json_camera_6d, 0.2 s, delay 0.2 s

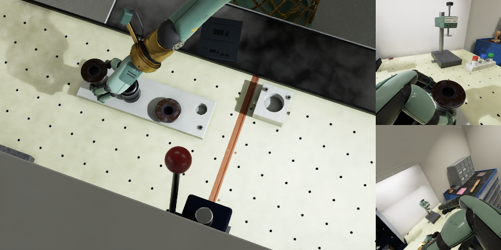R -47 -474 912, 18 98 8, -98 18 8, 81, tips 13 -10 103, 18 89 104, 3 90 105. L -180 -93 1198, -62 -5 79, 34 -91 21, 32, tips 14 -12 104, 18 -57 105, 4 -56 105. Camera 1182, -3 -28 -96
{"right": {"position": [-0.047, -0.474, 0.912], "rotation": [-0.062, 0.094, -0.994, -0.981, 0.176, 0.078], "gripper": 0.081, "thumb": [0.013, -0.010, 0.103], "index": [0.018, 0.089, 0.104], "middle": [0.003, 0.090, 0.105]}, "left": {"position": [-0.180, -0.093, 1.198], "rotation": [-0.708, -0.401, -0.582, 0.345, -0.915, 0.211], "gripper": 0.032, "thumb": [0.014, -0.012, 0.104], "index": [0.018, -0.057, 0.105], "middle": [0.004, -0.056, 0.105]}}

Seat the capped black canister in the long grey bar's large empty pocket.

{"right": {"position": [-0.047, -0.474, 0.912], "rotation": [-0.062, 0.093, -0.994, -0.981, 0.176, 0.077], "gripper": 0.081, "thumb": [0.013, -0.010, 0.103], "index": [0.018, 0.089, 0.104], "middle": [0.003, 0.090, 0.105]}, "left": {"position": [-0.177, -0.093, 1.199], "rotation": [-0.716, -0.394, -0.577, 0.344, -0.917, 0.200], "gripper": 0.017, "thumb": [0.016, -0.032, 0.101], "index": [0.018, -0.045, 0.101], "middle": [0.003, -0.051, 0.103]}}
